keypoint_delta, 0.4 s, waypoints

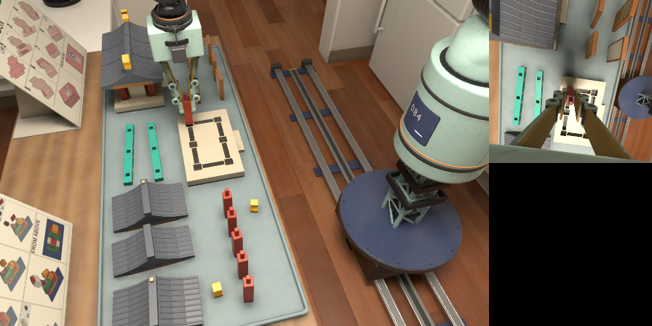R -163 661 778, 0 100 0, 97 0 23, 19. Camera 771, 0 76 65, 100 0 0

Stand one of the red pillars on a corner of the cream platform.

R500506498508500502492500498
